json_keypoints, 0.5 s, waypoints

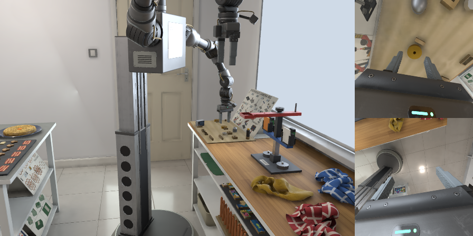R 460 -420 558, 0 0 -100, 48 -88 0, 110. L 298 600 59, 0 0 -100, -72 -69 0, 57. Base. Camera 630 -1441 629, -31 92 -26, 95 32 0
{"right": {"points": [459.6, -419.7, 677.9, 428.4, -362.8, 557.8, 490.7, -476.9, 557.9]}, "left": {"points": [297.9, 599.9, 179.0, 270.1, 573.5, 59.0, 325.6, 626.5, 59.0]}, "base": [0.0, 0.0, 0.000]}

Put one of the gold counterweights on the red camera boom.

{"right": {"points": [459.8, -419.9, 677.7, 428.6, -363.0, 557.6, 491.0, -477.1, 557.8]}, "left": {"points": [297.7, 598.8, 141.8, 269.9, 572.5, 21.7, 325.4, 625.5, 21.8]}, "base": [0.1, 0.0, 0.000]}
